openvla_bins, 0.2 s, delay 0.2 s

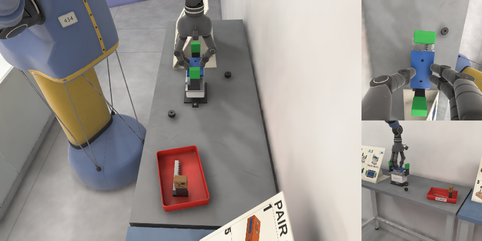R 52 -212 974, 5 69 72, -100 0 7, 34, tips 0 -26 177, 15 30 179, -15 30 179. Camera 719, -5 -68 -73

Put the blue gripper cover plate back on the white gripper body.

128 131 131 128 128 128 32 128 128 128 128 128 128 128 128 128
